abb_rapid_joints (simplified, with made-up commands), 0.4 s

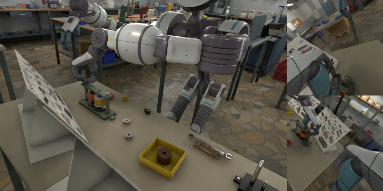R joints 11 79 46 115 91 -79 -2, 573 -532 202, 0 0 -100, 94 35 0, 44, tips 21 26 153, 30 90 155, 6 90 154. L joints 130 16 -95 98 81 -52 26, 694 -227 112, 1 1 -100, -48 87 0, 0, tips 24 -44 133, 28 -71 135, 9 -54 84. Torso joints 351. Base. Camera 1152 532 514, -67 -57 -47, -67 74 7
T_ROB_R: MoveAbsJ [10.8,78.6,46.1,115.1,91.4,-78.8,-1.5], v10, fine, tool0;
T_ROB_R: g_MoveTo 44.2;
T_ROB_R: Set_thumb [21.5,25.8,153.4];
T_ROB_R: Set_index [29.5,90.4,154.9];
T_ROB_R: Set_middle [6.1,90.3,154.4];
T_ROB_L: MoveAbsJ [130.1,16.5,-95.1,98.3,80.7,-52.1,26.0], v10, fine, tool0;
T_ROB_L: g_MoveTo 0.0;
T_ROB_L: Set_thumb [24.4,-43.9,133.2];
T_ROB_L: Set_index [27.7,-71.4,135.5];
T_ROB_L: Set_middle [9.0,-54.5,83.8];
Set_torso [351.2];
Set_base [0.0,0.0,0.0];

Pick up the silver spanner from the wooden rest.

T_ROB_R: MoveAbsJ [10.9,78.7,46.2,115.0,91.5,-78.9,-1.6], v10, fine, tool0;
T_ROB_R: Set_thumb [21.5,25.9,153.4];
T_ROB_R: Set_index [29.5,90.0,154.9];
T_ROB_L: MoveAbsJ [123.6,14.9,-87.6,88.6,102.3,-57.3,-19.5], v100, fine, tool0;
T_ROB_L: Set_thumb [25.4,-54.8,128.2];
T_ROB_L: Set_index [28.8,-61.3,130.4];
T_ROB_L: Set_middle [9.0,-55.0,82.5];
Set_torso [349.6];
